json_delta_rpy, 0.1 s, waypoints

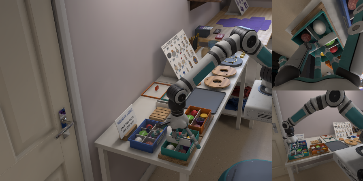R 412 504 89, 0 -8 -100, -2 -100 8, 1, tips 0 -4 145, 112 -37 129, 6 10 145, -5 10 145, -113 -37 129. Base. Camera -2 1631 988, 43 -77 -47, -89 -46 -6

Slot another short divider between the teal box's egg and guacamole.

{"arm": {"position": {"x": -0.8, "y": -1.2, "z": -2.8}, "rotation": {"roll": -0.1, "pitch": 0.0, "yaw": 0.0}, "grip": 0.00, "thumb": {"thumb_x": 0.0, "thumb_y": 14.1, "thumb_z": -10.5}, "index": {"index_x": -0.2, "index_y": 0.5, "index_z": 0.2}, "middle": {"middle_x": -6.8, "middle_y": -10.8, "middle_z": -7.7}, "ring": {"ring_x": 6.8, "ring_y": -10.9, "ring_z": -7.7}, "little": {"little_x": 0.4, "little_y": -0.3, "little_z": 0.4}}, "base": {"forward": -0.4, "left": -0.2, "turn_left": 0.0}}
